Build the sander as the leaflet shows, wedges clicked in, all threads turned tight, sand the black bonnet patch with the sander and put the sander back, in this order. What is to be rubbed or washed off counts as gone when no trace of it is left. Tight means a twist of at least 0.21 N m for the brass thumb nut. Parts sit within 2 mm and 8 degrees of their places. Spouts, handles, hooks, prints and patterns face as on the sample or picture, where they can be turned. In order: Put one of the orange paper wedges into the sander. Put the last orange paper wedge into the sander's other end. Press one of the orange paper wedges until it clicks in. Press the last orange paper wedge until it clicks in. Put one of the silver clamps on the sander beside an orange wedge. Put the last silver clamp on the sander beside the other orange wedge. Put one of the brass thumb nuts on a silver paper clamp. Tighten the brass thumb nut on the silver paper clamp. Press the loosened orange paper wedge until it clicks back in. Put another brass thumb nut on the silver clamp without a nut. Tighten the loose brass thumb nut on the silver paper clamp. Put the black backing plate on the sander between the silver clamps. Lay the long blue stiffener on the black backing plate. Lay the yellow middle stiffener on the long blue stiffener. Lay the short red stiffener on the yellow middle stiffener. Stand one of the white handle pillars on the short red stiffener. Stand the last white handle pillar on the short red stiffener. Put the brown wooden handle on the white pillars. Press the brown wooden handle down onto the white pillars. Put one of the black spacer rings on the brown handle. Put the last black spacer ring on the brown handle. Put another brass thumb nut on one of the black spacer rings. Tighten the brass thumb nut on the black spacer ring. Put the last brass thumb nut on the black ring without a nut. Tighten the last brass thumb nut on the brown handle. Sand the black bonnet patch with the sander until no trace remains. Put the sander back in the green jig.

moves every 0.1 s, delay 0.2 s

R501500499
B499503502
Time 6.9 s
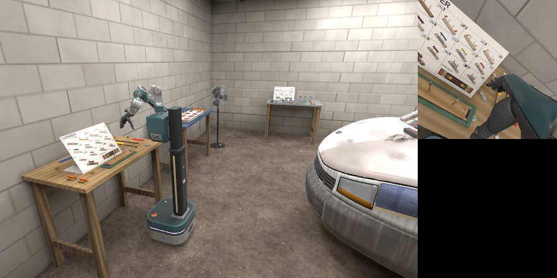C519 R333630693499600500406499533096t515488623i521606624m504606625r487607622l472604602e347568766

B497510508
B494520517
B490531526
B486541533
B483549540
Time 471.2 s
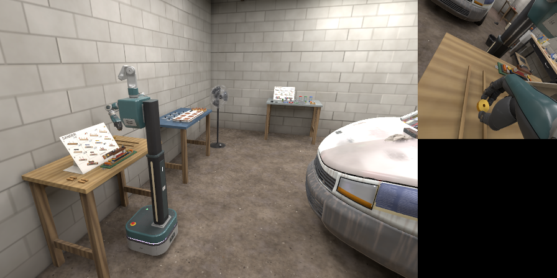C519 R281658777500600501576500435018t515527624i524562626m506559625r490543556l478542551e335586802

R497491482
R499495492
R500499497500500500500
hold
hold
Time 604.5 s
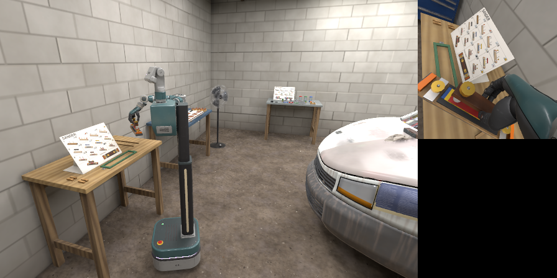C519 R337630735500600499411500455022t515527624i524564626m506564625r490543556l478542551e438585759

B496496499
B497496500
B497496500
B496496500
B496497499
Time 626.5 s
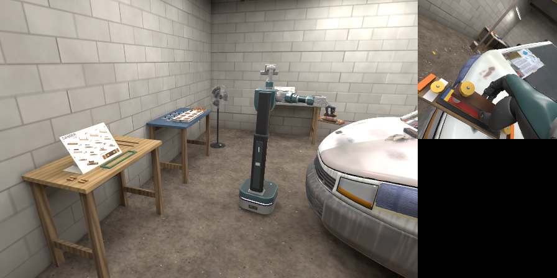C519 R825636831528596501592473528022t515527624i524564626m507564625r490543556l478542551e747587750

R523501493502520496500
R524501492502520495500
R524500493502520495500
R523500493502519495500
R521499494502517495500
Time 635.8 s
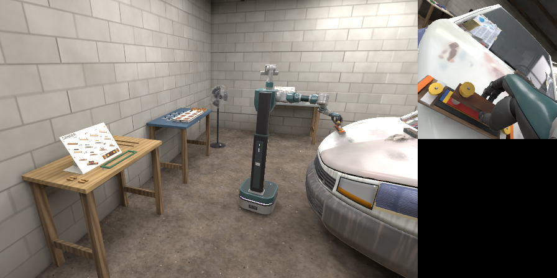C519 R841652818539591487586459471022t514527624i525563626m505564625r490543556l478542551e760584765

R506475486
R502486493
hold
R498497500
hold
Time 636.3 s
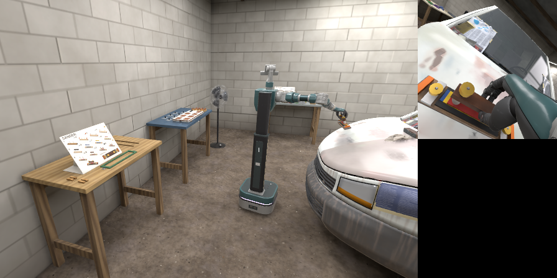C519 R845639809539591487586459471022t514527624i525563625m505564625r490543556l478542551e754582758

hold
hold
R498485500501499501500
R498474499502499504500
R499473499504498509500
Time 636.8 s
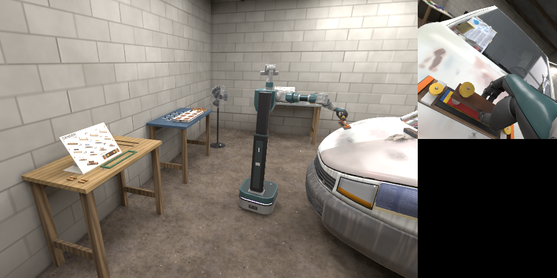C519 R845639809539591487586459471022t514527624i525563625m505564625r490543556l478542551e754582758

R500483499505496515500
R502489499506495517500e502504502
R502491499506496517500e504506504
R500493499506497514500
R499493500504498510500t505532487i496484494
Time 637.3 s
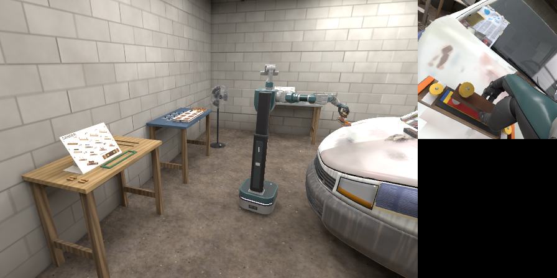C519 R845631809519598496594481473022t514527624i525563625m505564625r490543556l478542551e753582757

hold
R498496500501499501500
hold
hold
hold
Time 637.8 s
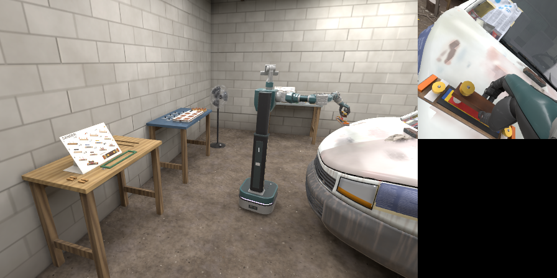C519 R845630809507600502597494475022t515527624i523564626m504564625r490543556l478542551e754583758

hold
hold
R497496500
hold
hold
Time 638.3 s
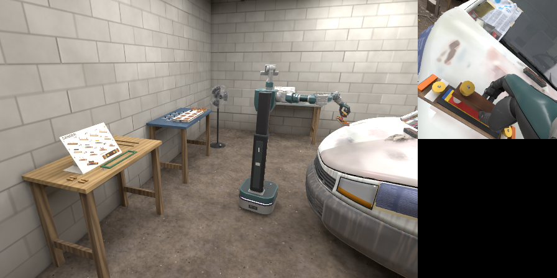C519 R845630809507600502597493475022t515527624i523564626m504564625r490543556l478542551e754583758

R498496499t503531488i498482494m501486494
hold
hold
hold
hold
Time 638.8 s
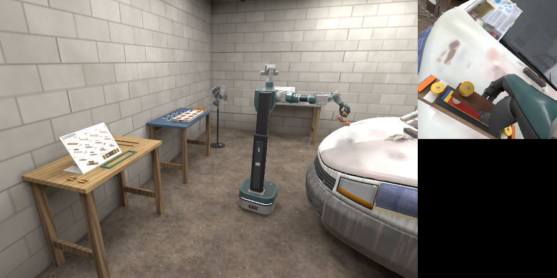C519 R845630809507600502597493475022t515527624i524564626m506564625r490543556l478542551e754583758

B499501501
B495504504
B489509509
R496496500500500500500 B483515516
B477520521
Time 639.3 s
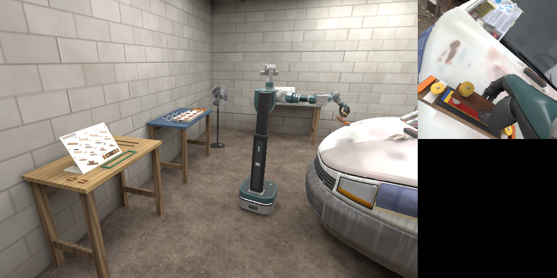C519 R844630810507600502597494476022t515527624i524564626m506564625r490543556l478542551e754583758

B471525526
R498496500 B466529531
B461533536
B456536540
B452539543
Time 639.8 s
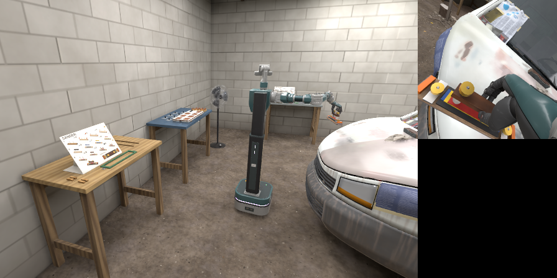C519 R828630820507600502599494484022t515527624i524564626m506564625r490543556l478542551e743583760

B448542546
B446544549
B443546551
B441547553
B439549554
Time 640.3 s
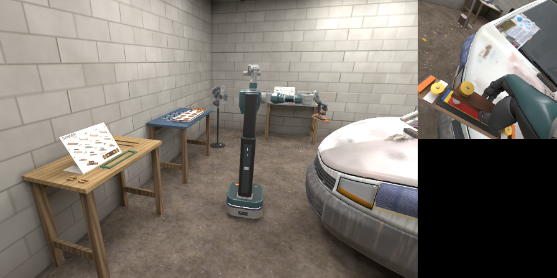C519 R796630834506600503600494500022t515527624i524564626m506564625r490543556l478542551e723583762

B439549555
B439549555
B439548554
B440547553
B443546551
